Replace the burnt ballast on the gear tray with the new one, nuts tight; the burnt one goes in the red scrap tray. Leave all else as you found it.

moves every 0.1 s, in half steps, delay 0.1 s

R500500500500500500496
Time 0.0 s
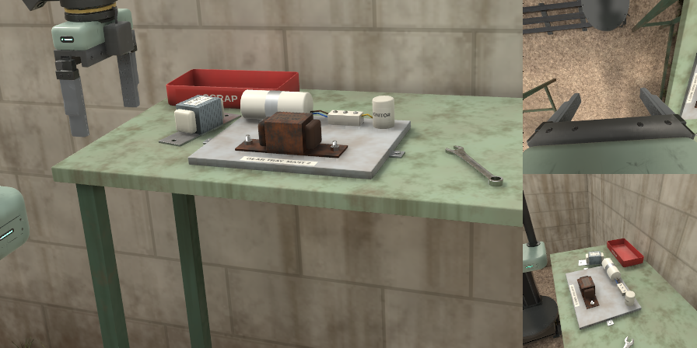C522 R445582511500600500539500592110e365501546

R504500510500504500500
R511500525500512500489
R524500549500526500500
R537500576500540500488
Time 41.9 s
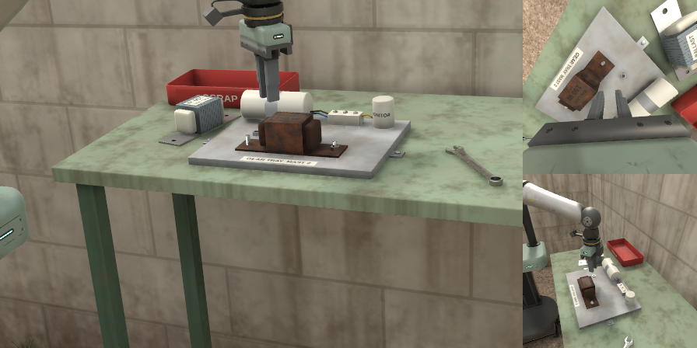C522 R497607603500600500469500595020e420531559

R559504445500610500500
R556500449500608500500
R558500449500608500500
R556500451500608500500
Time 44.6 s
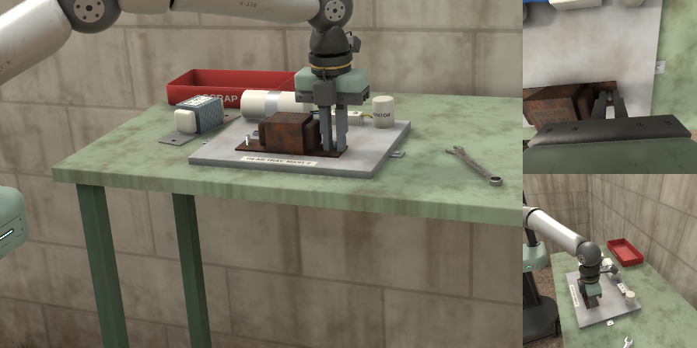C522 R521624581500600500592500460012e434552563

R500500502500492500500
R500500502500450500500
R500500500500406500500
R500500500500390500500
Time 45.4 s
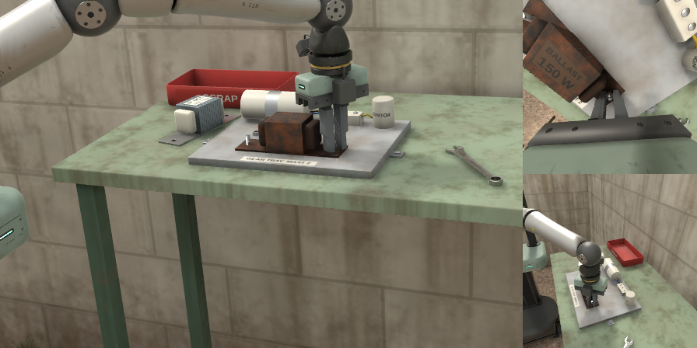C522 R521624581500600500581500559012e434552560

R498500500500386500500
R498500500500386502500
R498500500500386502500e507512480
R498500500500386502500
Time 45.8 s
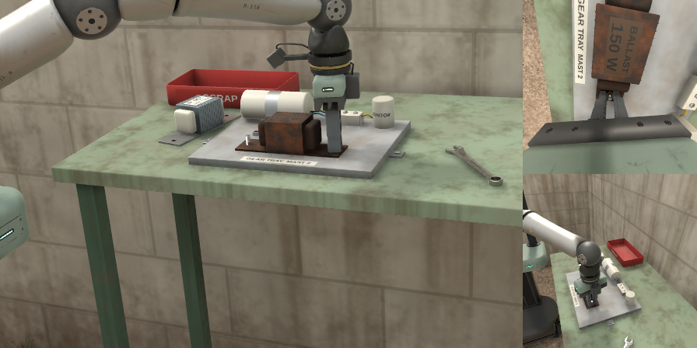C522 R521624581501600500506500600012e435553556

R498500500500386502500
R498500500500386500500
R498500500500386500500
R498500500500386500500
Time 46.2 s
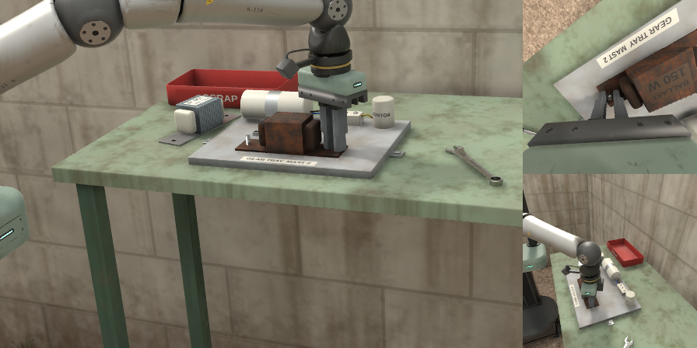C522 R521624582500600500426500568012e436555553

R498500500500386502500
R500500500500386502500
R500500500500386500500e505514484
R500500500500384500500
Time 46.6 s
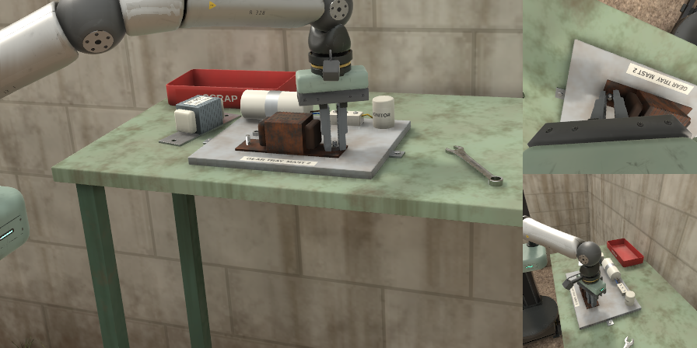C522 R521624582500600500401500487012e437557550

R500500500500386500500
R500500500500386500500
R500500500500386500500
R500500500500386500500
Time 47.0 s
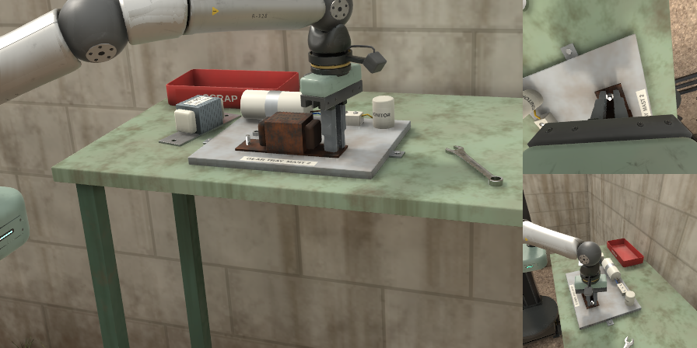C522 R521624582500600500448500415012e438559548

R500500500502394500500
R500500500502434500500
hold
R500500500500498500500
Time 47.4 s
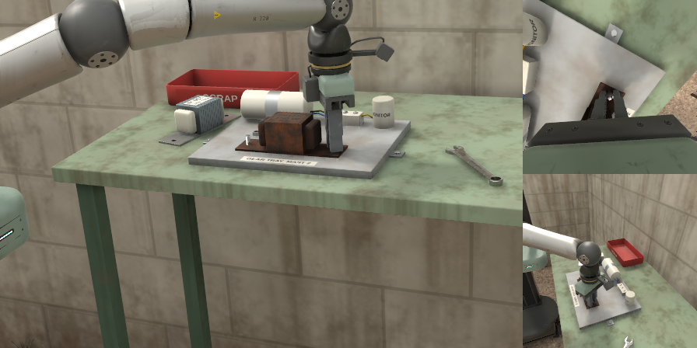C522 R521624581500600500515500401012e438561546

hold
R500500500500500500510
R500500500500500500508
hold
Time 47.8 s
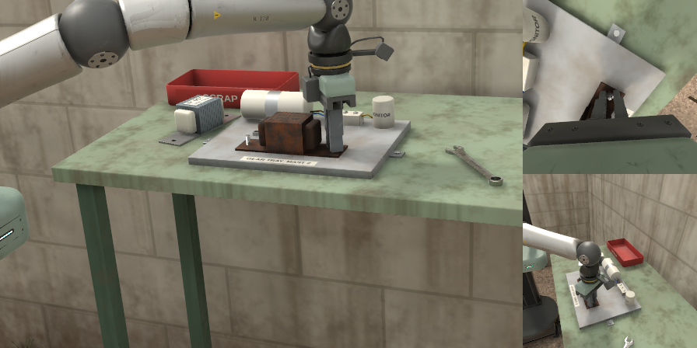C522 R521624581500600500519500402022e438561546

hold
R500500500500508500500
R500500500500548500500e500500498
R500500500500592500500
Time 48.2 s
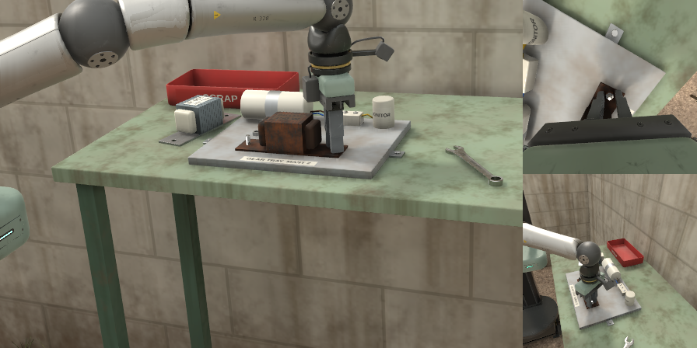C522 R521624581500600500511500401020e438561546

R500502500500610500500
R500500502500612500500
R500498500500612500500
R500498500500614500500
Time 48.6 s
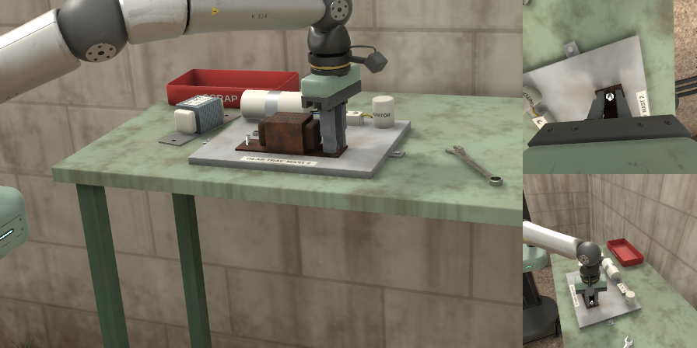C522 R521624582500600500434500425020e437559548

R500500500500614500500
R500500500500612500500e498494508
R500500500500612500500
R500500500500612500500
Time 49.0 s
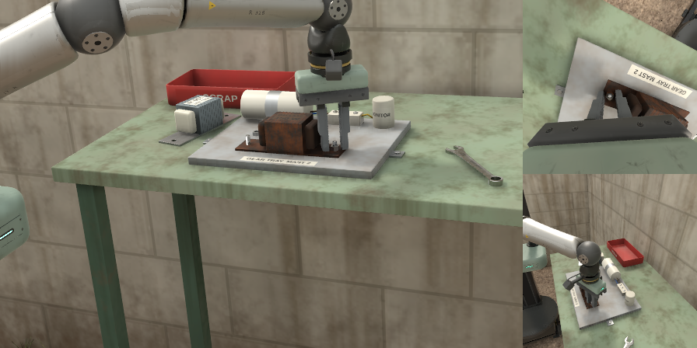C522 R521624581500600500400500503020e437557550

R500500502500612500500
R500500500502614500500
R500500500502614500500
R498500500500612500500
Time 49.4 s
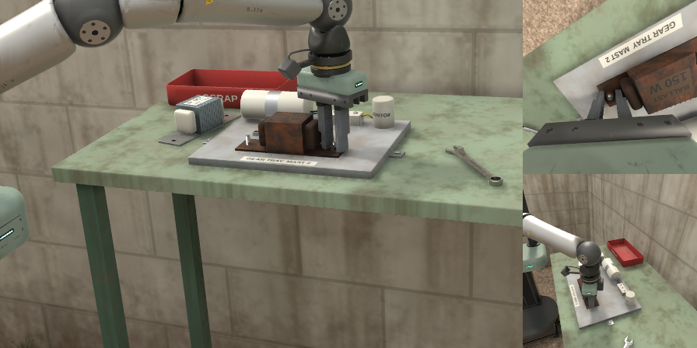C522 R521624581500600500438500579020e436555553

R500500500500612502500e500500510
R500498500500612502500
R500500498500612500500
R500500500500612500500
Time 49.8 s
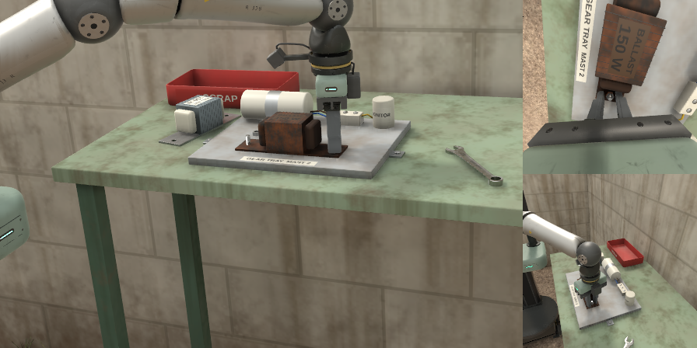C522 R521624582500600500520500598020e435554556

R500500500500614500500
R500500500500614500500
R500500500500612500500
R500502500500612500500
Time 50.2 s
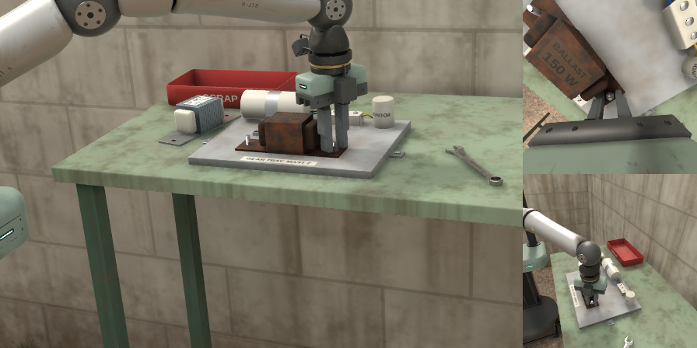C522 R521623581500600500588500547020e434552559

R500500502500612500500
R500498500500604500480
R500500500500564500500
R500500500500522500500
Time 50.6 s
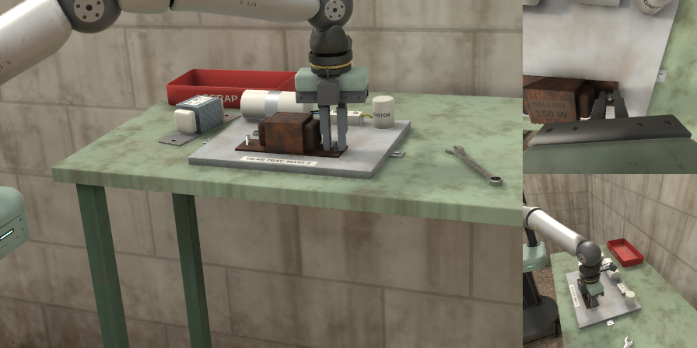C522 R521624582500600500596500471013e434552563

hold
R500500500500492500500
R500500500500450500500e501500484
R500500500500408500500
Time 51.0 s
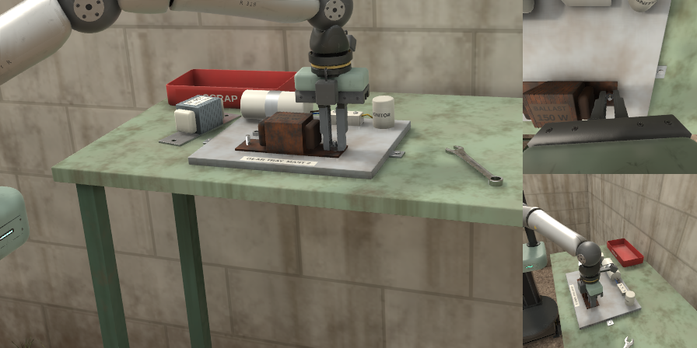C522 R521624582500600500597500474012e434552564

R500500500500390500500
R500500500500388500500
R500500500500388500500
R500500500500388500500
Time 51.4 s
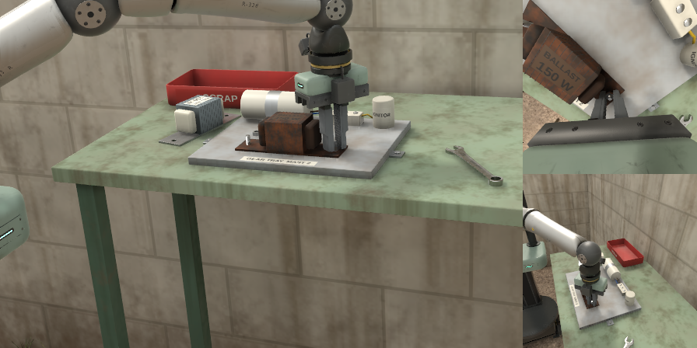C522 R521624582500600500584500554012e434552560

R500500500500388500500
R500500500500386500500
R500500500500386500500
R500500500500388500500
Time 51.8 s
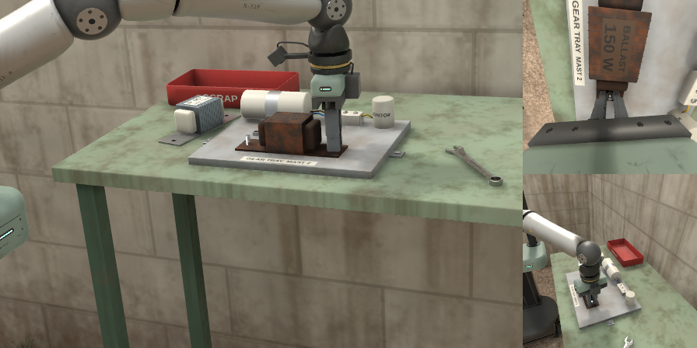C522 R521624581500600500512500599012e435553557

R500500500500388500500e505510480
R500500500500386500500
R500500500500388500500
R500500500500388500500
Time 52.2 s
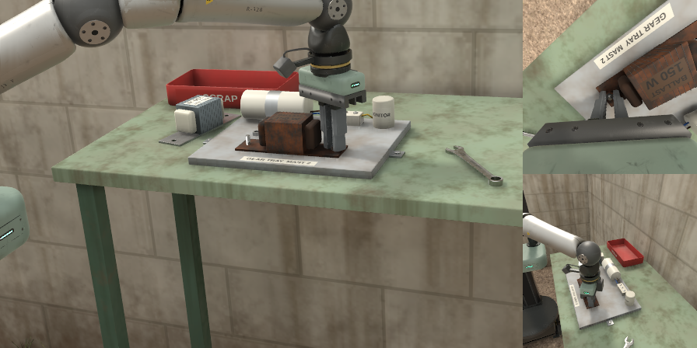C522 R521623581500600500432500573012e436555553

R500500500500388500500
R500500500500388500500
R500500500500386500500
R500500500500386500500
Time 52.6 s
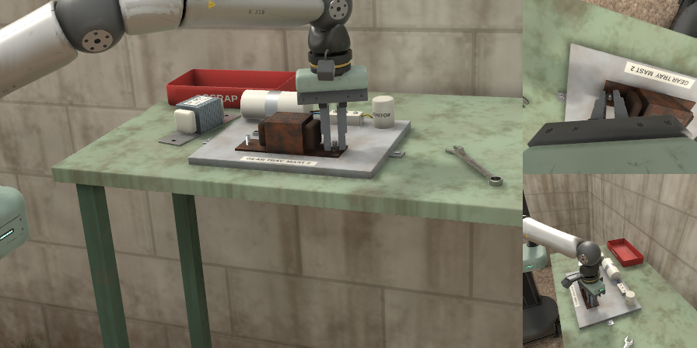C522 R521623581500600500400500495012e436556550

R500500500500388500500e505514486
R500500500500388500500
R498500500500386500500
R498500500500388500500
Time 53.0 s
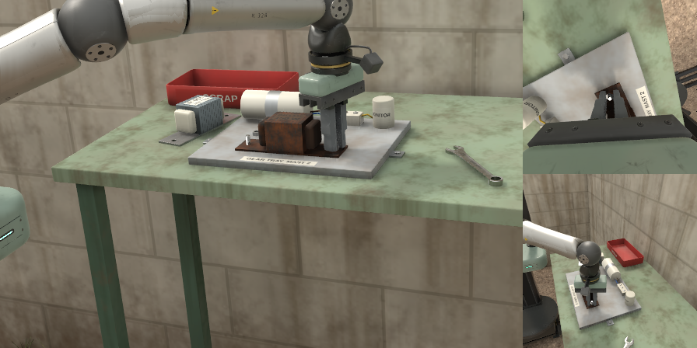C522 R521623581500600500440500420012e437559548

R498500500500388500500
R498500500500394500500
R498500500500436500500
R498500500500480500500
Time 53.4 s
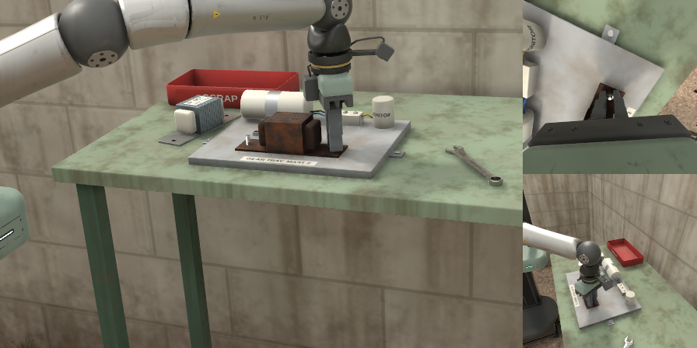C522 R521623582500600500515500401012e438560546

hold
R498500500500500502500
hold
hold
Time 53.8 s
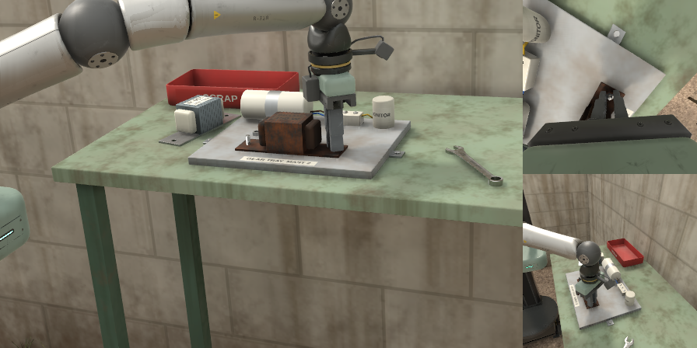C522 R521623582500600500519500402012e438561546

R498500500500502500510
R498500500500502500508
hold
hold
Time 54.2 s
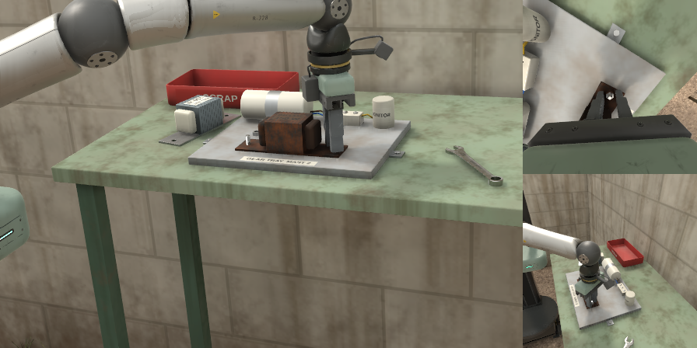C522 R521623581500600500518500402020e438561546

R500500500500508500500
R500500500500548500500e504502500
R500500500500590500500
R500500500500610500500
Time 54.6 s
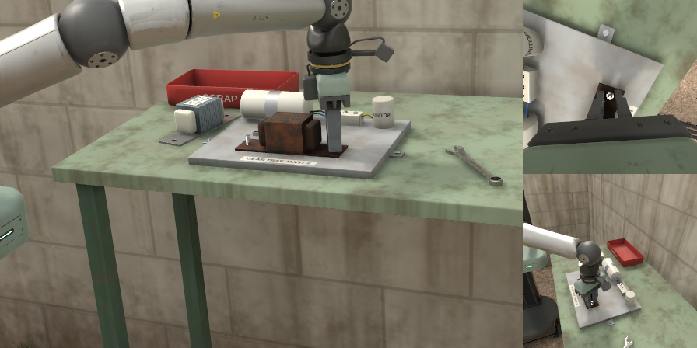C522 R521623581500600500492500400020e438561546

R500500502500612500500
R500500500500612500500
R500500498500614500500
R500500500500612500500
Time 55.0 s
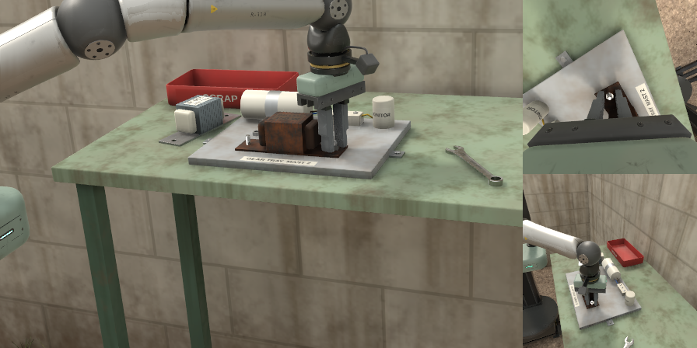C522 R521623581500600500419500441020e437558548

R500498502500612500500
R500498500500614500500e500496508
R500500500500614500500
R500502500502612500500
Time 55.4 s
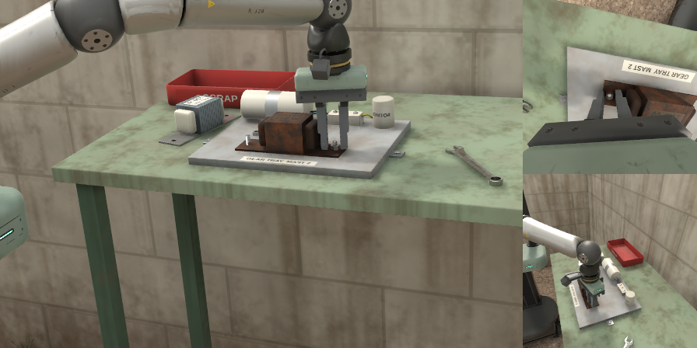C522 R521623581500600500403500525020e436556550

R500500500500612500500
R500500498500612502500
R500500502500612500500
R500500500500612500500
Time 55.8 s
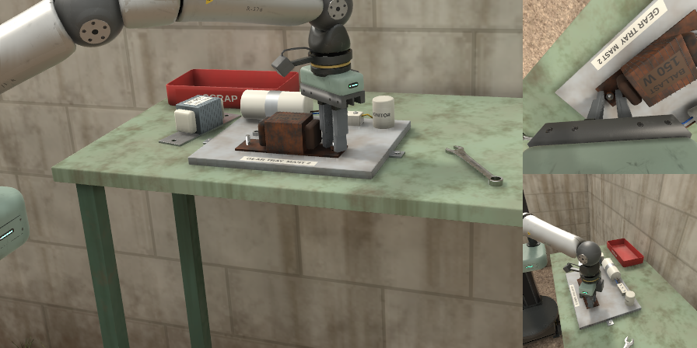C522 R521623582500600500456500590020e436555553

R500500500500612500500
R500500500500612500500
R500498500500612500500
R500500500500614500500e498496508
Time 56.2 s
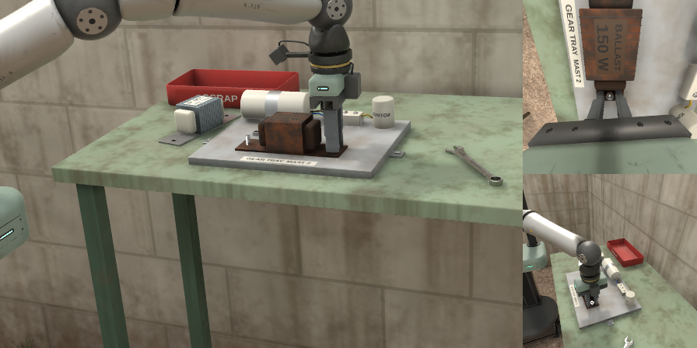C522 R521623582500600500540500591020e435553557

R500502500500614500500
R500500500500612500500
R500500500500612500500
R500500500500612500500
